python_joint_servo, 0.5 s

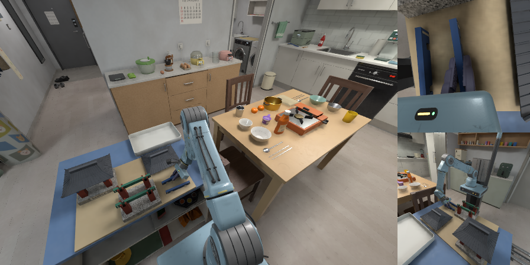R joints 13 64 -2 104 49 61 -1, 530 16 29, -2 72 -70, 100 3 0, 11. Torso joints 543. Base. Camera 13 141 810, 66 -39 -65, -51 -86 0
arm.servo_j([0.221, 1.113, -0.042, 1.808, 0.848, 1.068, -0.024])
arm.gripper.move(0.011)
torso.move(0.543)
base.move(0.000, 0.000, 0.000)

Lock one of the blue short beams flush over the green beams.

arm.servo_j([0.221, 1.085, -0.037, 1.850, 0.913, 1.043, -0.022])
arm.gripper.move(0.000)
